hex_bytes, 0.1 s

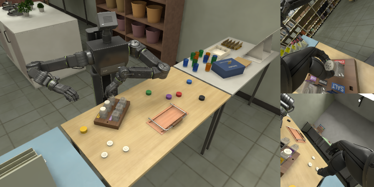R -368 717 861, 47 87 -18, 81 -50 -30, 55, tips 13 6 105, 18 73 106, 3 73 105, -10 73 102, -23 75 92. L -188 865 1084, 0 100 0, 92 0 40, 28, tips 13 -20 104, 20 -61 105, 5 -60 105, -8 -34 54, -18 -33 49. Base. Camera 970, 1 61 79, 100 -2 0

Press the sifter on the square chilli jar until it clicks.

80080080080080080050D8008008008008008008008008008008008008008008008018007E5800800800D587F680E80A8008008008008008008018007EF800800800800800800
